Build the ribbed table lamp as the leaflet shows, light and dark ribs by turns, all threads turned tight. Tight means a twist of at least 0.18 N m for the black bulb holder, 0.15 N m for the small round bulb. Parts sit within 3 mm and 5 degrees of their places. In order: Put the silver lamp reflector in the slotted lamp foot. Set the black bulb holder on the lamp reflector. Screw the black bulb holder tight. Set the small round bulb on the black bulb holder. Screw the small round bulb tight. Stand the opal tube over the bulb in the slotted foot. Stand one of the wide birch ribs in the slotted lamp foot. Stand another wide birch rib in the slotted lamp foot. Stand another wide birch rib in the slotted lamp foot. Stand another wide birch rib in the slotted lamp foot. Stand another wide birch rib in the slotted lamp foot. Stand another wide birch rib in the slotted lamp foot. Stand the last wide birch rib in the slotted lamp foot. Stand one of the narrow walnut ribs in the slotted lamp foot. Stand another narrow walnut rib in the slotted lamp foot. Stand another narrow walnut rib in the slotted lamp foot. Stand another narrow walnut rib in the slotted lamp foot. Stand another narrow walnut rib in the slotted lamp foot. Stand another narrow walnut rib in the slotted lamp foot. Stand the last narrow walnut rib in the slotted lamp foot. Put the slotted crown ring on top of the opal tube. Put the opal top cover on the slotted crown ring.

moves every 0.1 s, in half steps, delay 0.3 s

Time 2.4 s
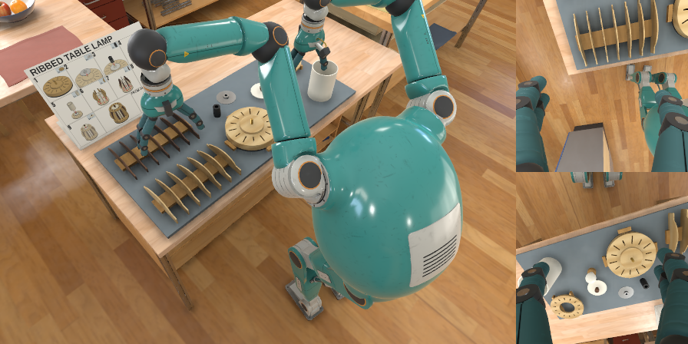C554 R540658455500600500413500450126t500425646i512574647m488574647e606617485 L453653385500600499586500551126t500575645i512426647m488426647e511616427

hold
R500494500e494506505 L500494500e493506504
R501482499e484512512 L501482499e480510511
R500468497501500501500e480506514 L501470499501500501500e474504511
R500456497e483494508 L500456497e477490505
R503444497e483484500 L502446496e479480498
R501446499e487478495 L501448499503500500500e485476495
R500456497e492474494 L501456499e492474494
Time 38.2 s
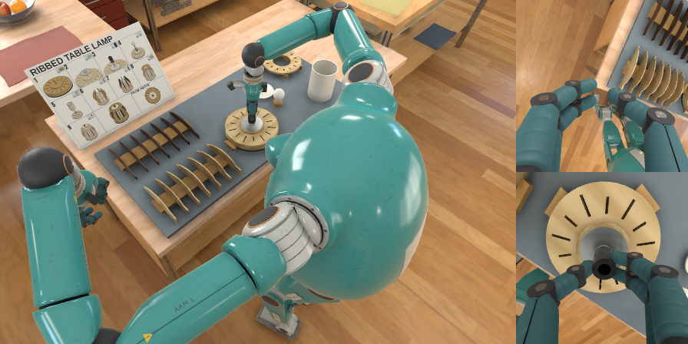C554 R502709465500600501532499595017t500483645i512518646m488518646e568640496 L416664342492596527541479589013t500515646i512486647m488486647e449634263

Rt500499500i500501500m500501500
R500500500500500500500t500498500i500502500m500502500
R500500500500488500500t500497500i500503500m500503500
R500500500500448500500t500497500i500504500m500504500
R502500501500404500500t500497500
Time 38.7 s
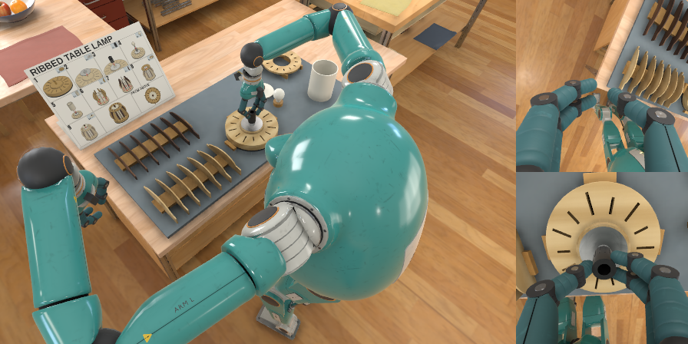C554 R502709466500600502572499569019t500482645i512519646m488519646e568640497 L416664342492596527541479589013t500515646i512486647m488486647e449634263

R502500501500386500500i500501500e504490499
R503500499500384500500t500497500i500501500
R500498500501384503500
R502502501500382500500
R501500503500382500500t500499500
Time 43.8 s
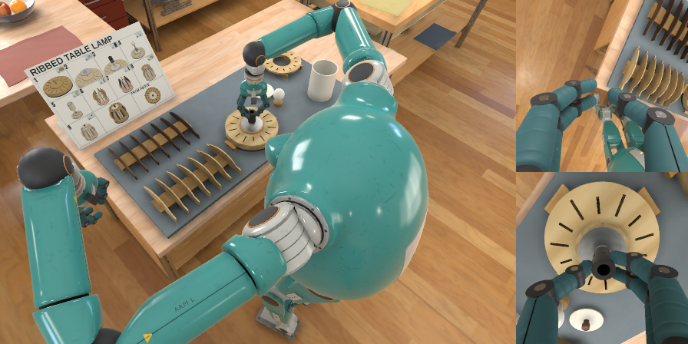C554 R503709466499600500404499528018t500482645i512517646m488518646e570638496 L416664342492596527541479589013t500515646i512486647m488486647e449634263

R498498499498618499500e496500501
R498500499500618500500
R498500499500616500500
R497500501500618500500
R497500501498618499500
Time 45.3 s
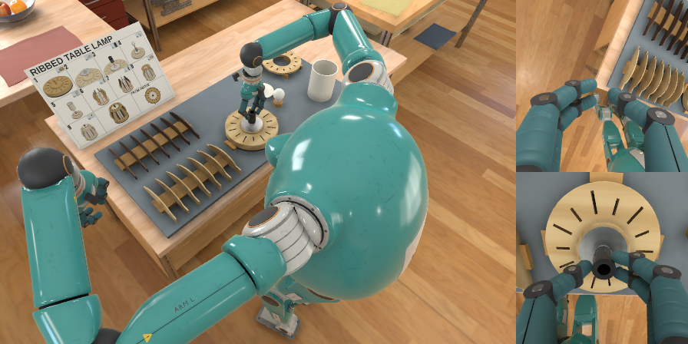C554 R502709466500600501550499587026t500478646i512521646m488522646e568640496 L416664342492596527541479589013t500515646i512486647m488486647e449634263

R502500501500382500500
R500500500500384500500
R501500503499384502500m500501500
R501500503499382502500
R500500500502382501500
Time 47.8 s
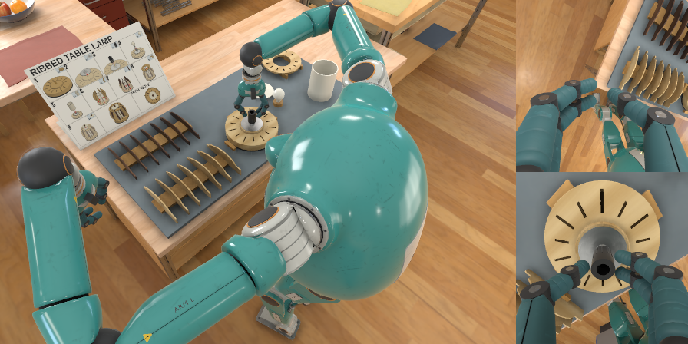C554 R502709466501600501596499528027t500477646i512521647m488522647e567635496 L416663342491596527541479589013t500515646i512486647m488486647e449634263

Rt500500499m500495500
Rt500503499i500496499m500499499
R500500500500508500500t500507497i500492498m500496498
R499500502500550500500t500511496i500489497m500493497
R499500502500594500500t500512496m500491497
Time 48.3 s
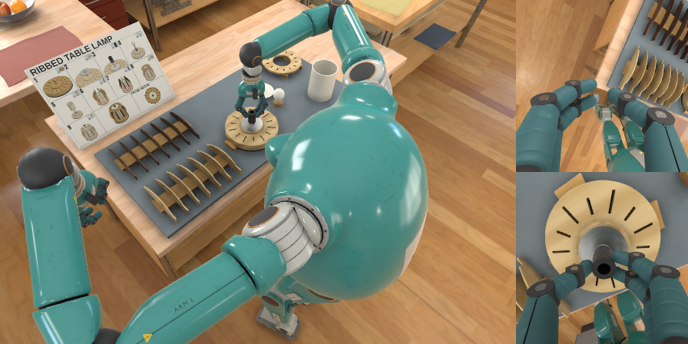C554 R502709466501600501595498530021t500481645i512520647m488518647e567636496 L416664342492596527541479589013t500515646i512486647m488486647e449634263

R499500502500614500500
R501500503500616500500t500512495i500490497
R502500501498616499500t500514495i500488497m500491497e504496501
R502500501498618499500t500515494i500487496m500489496
R502500501498618499500t500516493
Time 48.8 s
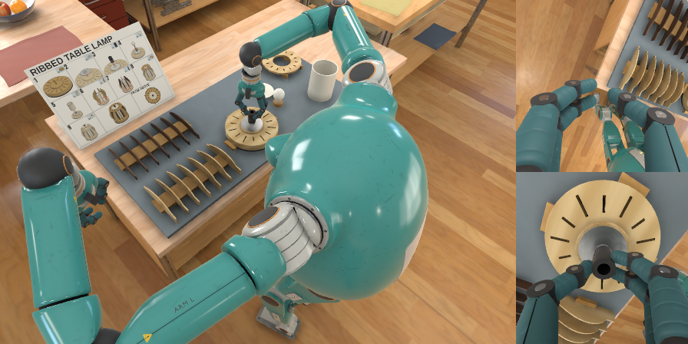C554 R502709466501600500581499442018t500482645i512518647m488517646e567637496 L416664342492596527541479589013t500515646i512486647m488486647e449634263

R503500499501616498500i500487495
R503500499501616498500
R503500499498618499500
R501500498498618499500e506496500
R501500496498618499500
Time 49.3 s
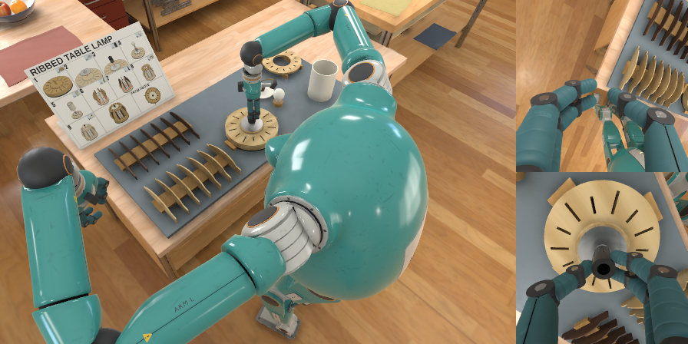C554 R502709467501600499494499400017t500482645i512518647m488516646e568637497 L416664343492596527541479589013t500515646i512486647m488486647e449634263

R501500496500618500500
R501500496500616500500
R499500496498616499500
R499500496498618499500
R499498496500618500500e496498499
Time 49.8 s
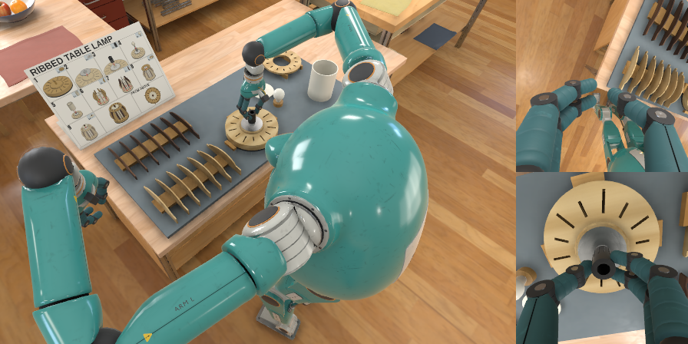C554 R503709466499600499408499462017t500482645i512518647m488516646e570637497 L416664343492596527541479589013t500515646i512486647m488486647e449634263

R497498497500616500500
R497500497498616499500
R497500497498618499500
R497500497500618500500
R496500499500618500500e494500500
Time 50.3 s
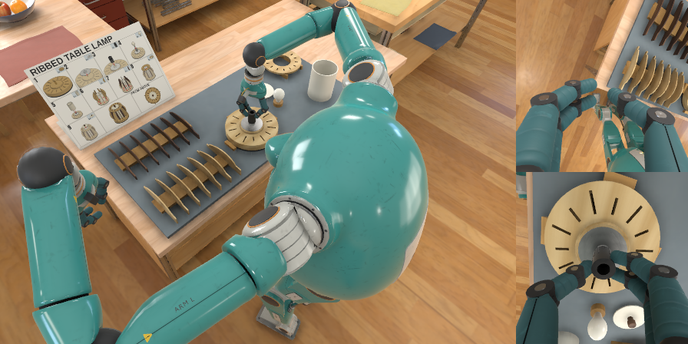C554 R503709466499600500425499566017t500482645i512518647m488516646e570638496 L416664342492596527541479589013t500515646i512486647m488486647e449634263

R496498499500616500500
R496498501500616500500
R496500501500618500500
R497500501500610500500t500512496i500490497m500492498
R497498501500566500500t500504499i500497499m500497499
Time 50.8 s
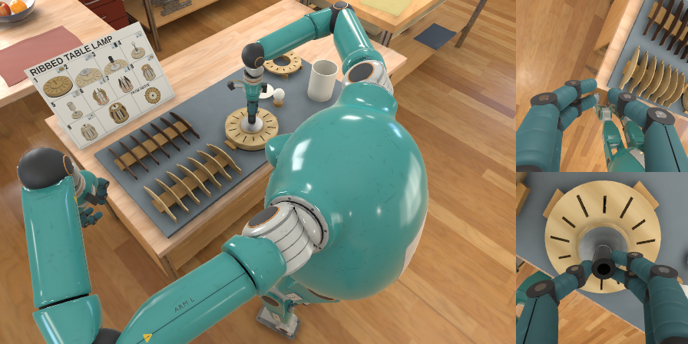C554 R503709466500600501527499596017t500483645i512518647m488516646e568640496 L416664342492596527541479589013t500515646i512486647m488486647e449634263

Rt500499500i500501500m500501500
Rt500498500i500502500m500502500
R500500500500488500500t500497500i500503500m500503500
R500500500500448500500t500496500i500504500m500504500
R500500500500406500500e502490501
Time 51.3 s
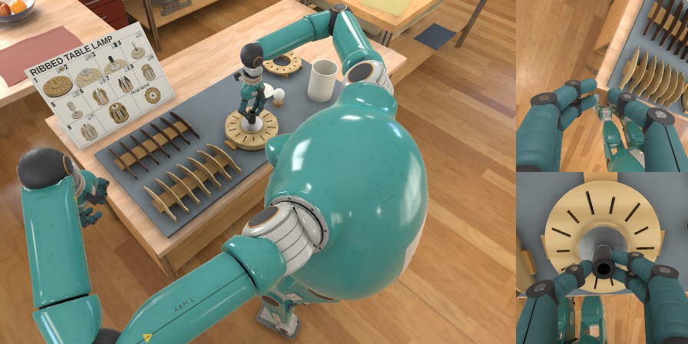C554 R502709466500600502571499570021t500481646i512520647m488518647e568641496 L416664342492596527541479589013t500515646i512486647m488486647e449634263

R502500501500386500500
R502500501500382500500
R503502499500382500500t500499500m500501500
R502500501499382502500m500501500
R502500501499384502500e506488502
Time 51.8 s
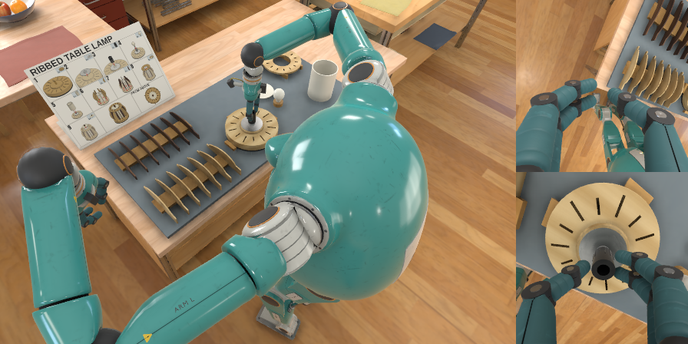C554 R502709466500600501496499600029t500477646i512524647m488522647e568640496 L416664342492596527541479589013t500515646i512486647m488486647e449634263

R502500501502384501500t500499500m500501500
R500500500502382501500
R499498502499382502500
R501500503500382500500
R499500502502382501500
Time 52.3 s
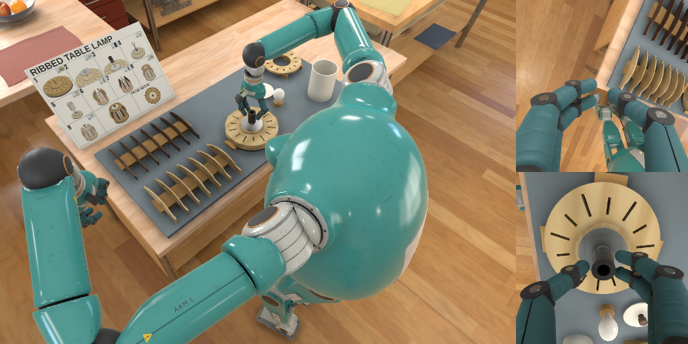C554 R503709466499600500408499540030t500476646i512524647m488523647e569638497 L416664342492596527541479589013t500515646i512486647m488486647e449634263

R497500501500384500500e496492499
R497500501500384500500
R499500502501382503500
R502504501500382500500
R500500500500382500500
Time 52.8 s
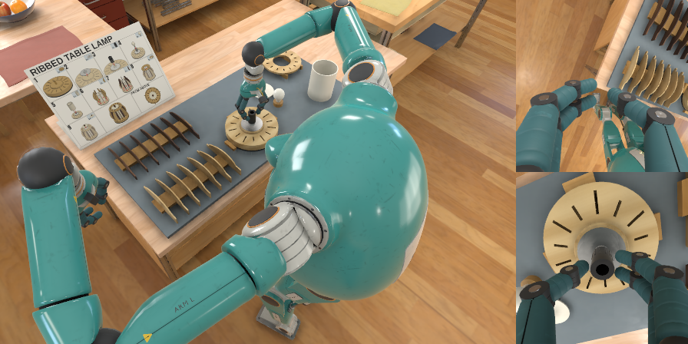C554 R502709466499600499424499435031t500475646i512524647m488523647e569637496 L416663342491596527541479589013t500515646i512486647m488486647e449634263

R498498499502382501500
R498500499502382501500e494494500
R498500499500382500500
R498500499500384500500
R498500499499384502500
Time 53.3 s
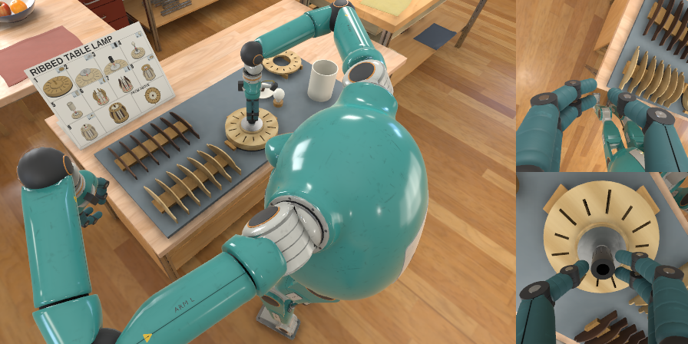C554 R502709466501600499526499404031t500475646i512524647m488523647e568637496 L416664342492596527541479589013t500515646i512486647m488486647e449634263

R499500497499382502500
R501500498502382501500e496492501
R501500498502382501500
R500498500500392500500t500505500i500495500m500496500
R500498500499436502500i500494500m500495500
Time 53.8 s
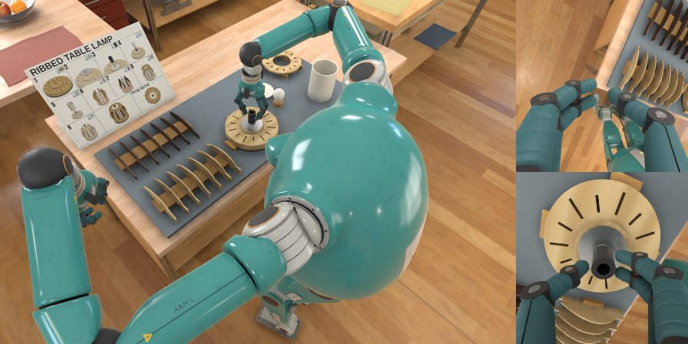C554 R502710466502600501600498493031t500475646i512524647m488523647e567636496 L416664342492596527541479589013t500515646i512486647m488486647e449634263

Rt500505500m500495500
R500500500500500500500t500506500i500494500m500495500
Rt500505500i500494500m500495500
Rt500501500i500499500m500495500
Rt500506497i500494497m500495498
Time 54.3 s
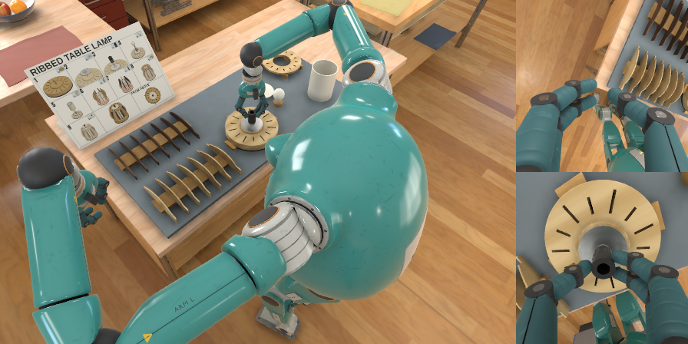C554 R502709466501600501595499532021t500480646i512519647m488519647e567636496 L416664342492596527541479589013t500515646i512486647m488486647e449634263

R500502500500508500500t500512494i500490495m500491496
R499502502500550500500t500515493i500488495m500490495
R499500502500594500500t500514494
R499498502500612500500t500514495m500490497
R499498502498616499500t500515494i500488496e500496500
R502498501498618499500t500516494i500487496m500489496
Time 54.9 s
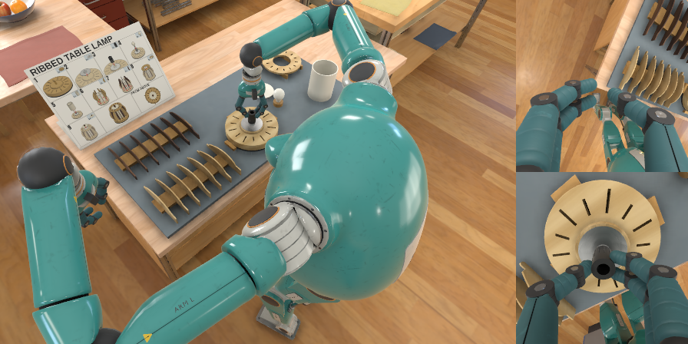C554 R502709466501600501600499505017t500482645i512517646m488516646e567637496 L416664342492596527541479589013t500515646i512486647m488486647e449634263

R502500501501618498500
R502500501501616498500
R503500499498616499500
R503500499498616499500
R503500499498616499500e504496499
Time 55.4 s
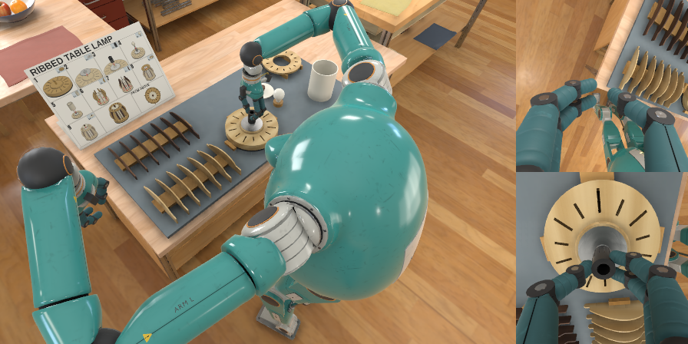C554 R502709466501600500549499413016t500483645i512517647m488516646e568637497 L416664343492596527541479589013t500515646i512486647m488486647e449634263

R501500498500616500500
R501500496500618500500
R501500496498618499500
R501500498498616499500
R499498496498616499500e500498500
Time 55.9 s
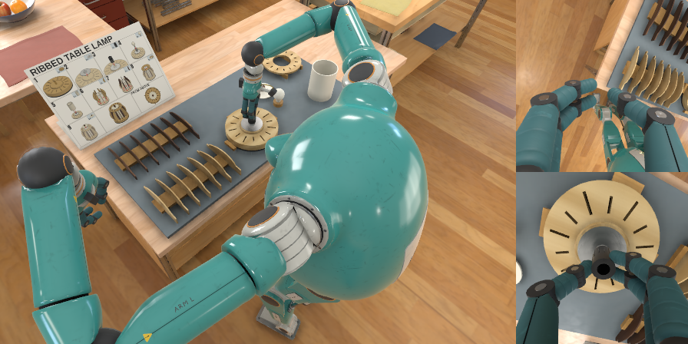C554 R503710466500600499444499417016t500482645i512516647m488516646e569637497 L416664343492596527541479589013t500515646i512486647m488486647e449634263

R499500496498616499500
R499500497498616499500
R499498497500616500500
R497500497500618500500
R497500497500618500500e494502500
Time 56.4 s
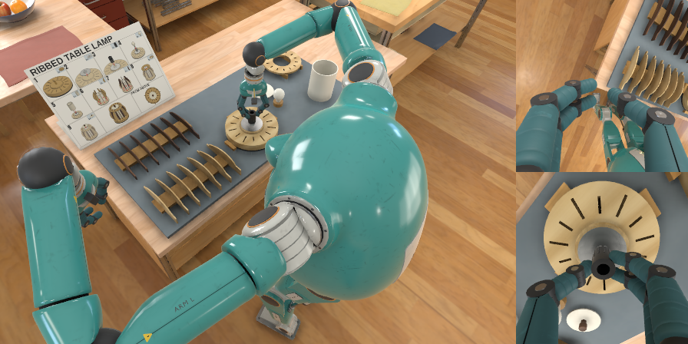C554 R503710466499600499401499514016t500482645i512516647m488516646e570638497 L416664343492596527541479589013t500515646i512486647m488486647e449634263

R497498497498616499500
R496500499498612499500
R496500499500588500500
R498500499500560500500
R498500499500548500500
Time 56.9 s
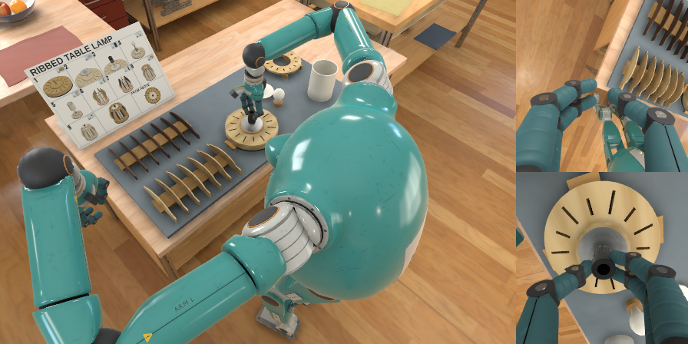C554 R503710466499600501468499595016t500483645i512517647m488516646e569639497 L416664343492596527541479589013t500515646i512486647m488486647e449634263

R497500501500548500500
R497500501500548500500
R500500500500546500500e496496499
R500500500500546500500
R500500500498548499500
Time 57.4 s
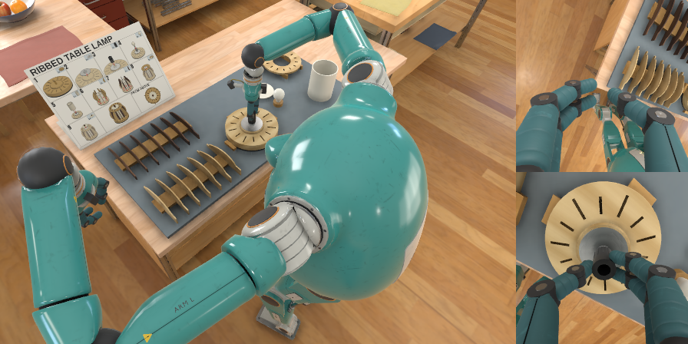C554 R502710466499600501527499596016t500483645i512516647m488517646e568641497 L416664342492596527541479589013t500515646i512486647m488486647e449634263

R502500501499548497500m500486495
R504500499499544497500
R505500497500528500500i500492497m500484495
hold
Ri500495497m500483494
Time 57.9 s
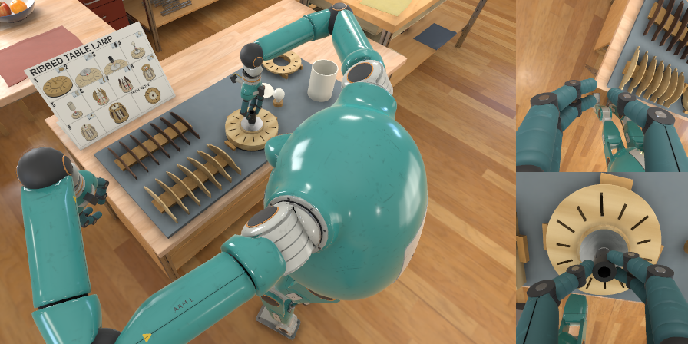C554 R501710466500600501564499577015t500483645i512513646m488519647e568640496 L415664343492596527541479589013t500515646i512486647m488486647e449634263

R506500494
Rt500511496i500496498m500487496
R506498494t500504499i500498500m500495499
Rt500499500i500501500m500501500
Rt500498500i500502500m500502500
Rt500497500i500503500m500503500
R506498496t500496500i500504500m500504500
Rt500490500i500512500m500507500
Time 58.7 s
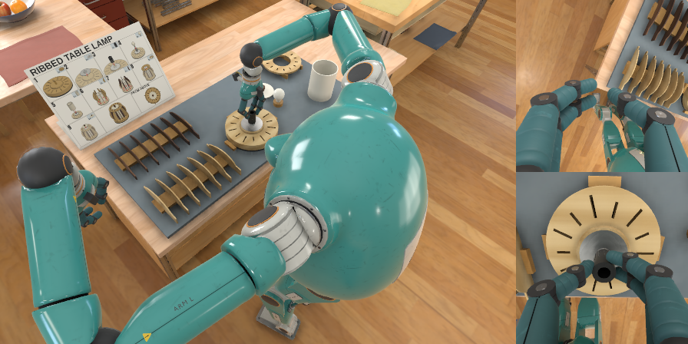C554 R501709466500600502568499574018t500482646i512514647m488521647e568640496 L415664343492596527541479589013t500515646i512486647m488486647e449634263

Ri500513499m500504500
Rt500494499
R500498500t500498500i500503500
hold
hold
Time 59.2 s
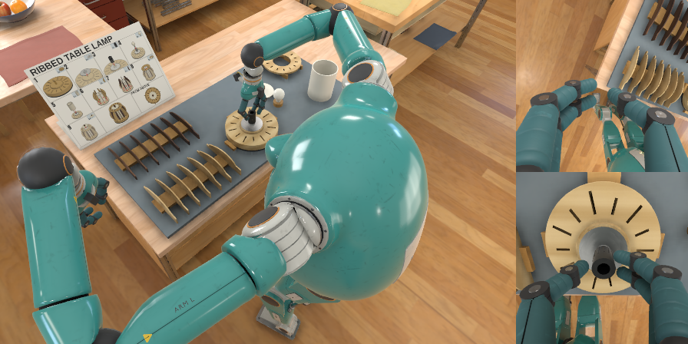C554 R502709466500600501568499574038t500472646i512528646m488527647e568640496 L416664342492596527541479589013t500515646i512486647m488486647e449634263

hold
Ri500499500
Rt500504500i500497500m500497500
Rt500504499i500497499m500496499
R500500500500498500500t500503500i500498500m500497500
R500500500500496500500t500505499i500496499m500495499
R500500500500492500500t500510497i500492498m500492498
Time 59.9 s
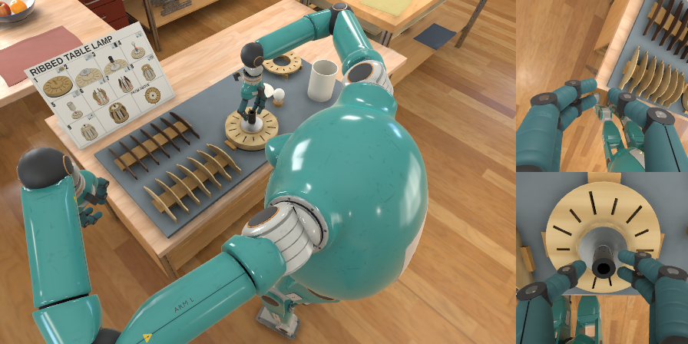C554 R502709466500600502568499574034t500474646i512526647m488525647e568640496 L416664342492596527541479589013t500515646i512486647m488486647e449634263

R500500500500458500500t500500501i500499500m500501500
R500502500500416500500t500497501i500501501m500503500
R503502499500398500500
R502502501502394501500e502490501
R502500501502394501500
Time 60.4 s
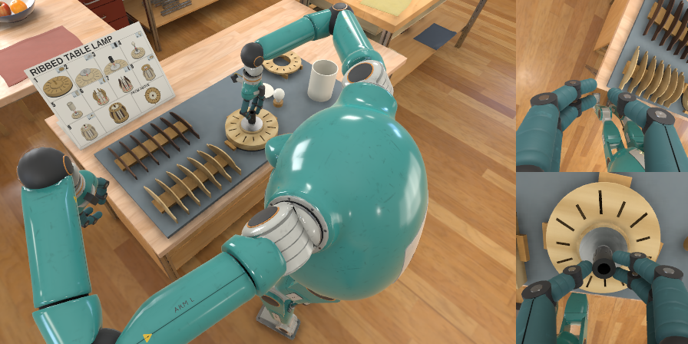C554 R502709466500600501539499592027t500478645i512522646m488522646e568640496 L416664342492596527541479589013t500515646i512486647m488486647e449634263

R502500501500394500500
R502502501500394500500
R500502500500394500500
R500500500500392500500
R499500502499398502500t500504500i500497500m500497500e503490499
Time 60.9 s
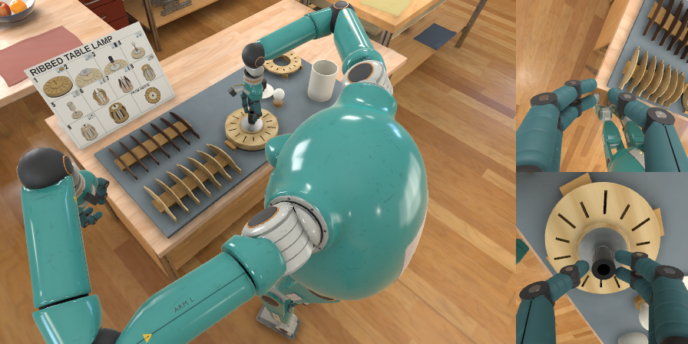C554 R503709466499600501443499582031t500475646i512523647m488524646e569639497 L416664342492596527541479589013t500515646i512486647m488486647e449634263

R501500503499436502500t500505500i500495500m500496500
R500500500500480500500t500505500i500495500m500496500
Rt500505500i500495500m500496500
Rt500505500i500495500m500496500
Rt500500499i500495500m500496500
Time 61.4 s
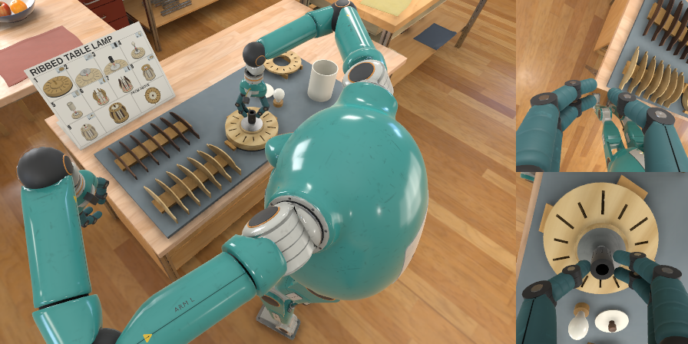C554 R503710466499600500404499527022t500480646i512519647m488520646e570638496 L416664342492596527541479589013t500515646i512486647m488486647e449634263

Ri500499500m500496501
Rt500506498i500497498m500498499
R500500500500502500500t500514496i500492497m500494498
R500500500500504500500t500520493i500487495m500489495
R500498500500516500500t500520492i500486495m500488495
R498498499500530500500m500487495
R498498499500536500500
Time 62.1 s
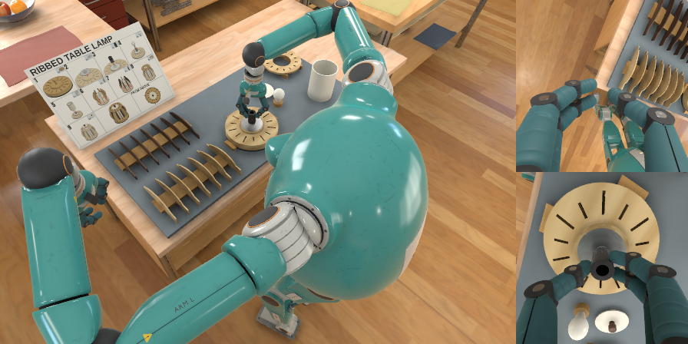C554 R503710466499600500404499528018t500482645i512516646m488517646e569638496 L416664342492596527541479589013t500515646i512486647m488486647e449634263

R498498499500536500500
R497500501500538500500
R499500504500538500500
R501500504500526500500i500490496m500485494
hold
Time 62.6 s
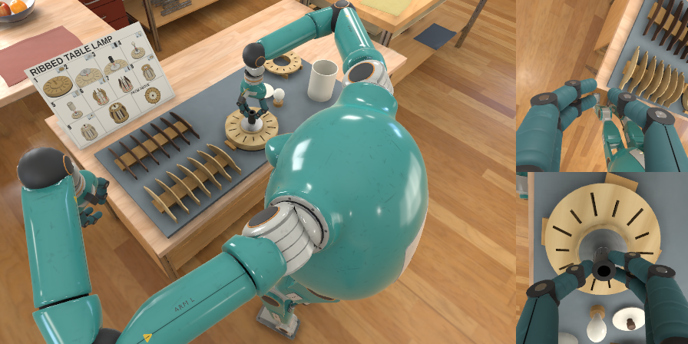C554 R503710465499600500415499553016t500482645i512514646m488518646e569638496 L416664342492596527541479589013t500515646i512486647m488486647e449634263

hold
R503498505t500515494i500493497m500487495
Rt500506498i500497499m500495499
R503496505t500499500i500501500m500501500
Rt500498500i500502500m500502500
Rt500497500i500503500m500503500
Rt500496500i500504500m500504500
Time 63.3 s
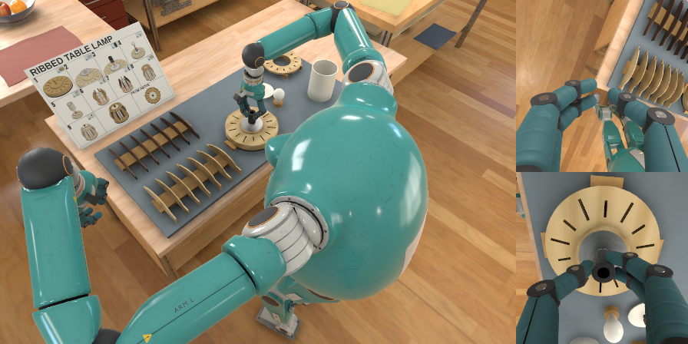C554 R502710465498600500424499564016t500482645i512513646m488519647e569639496 L415664342492596527541479589013t500515646i512486647m488486647e449634263

Rt500491500i500512500m500508500
R502500501i500513500m500505500
Rt500495500i500509500
Ri500503500
hold
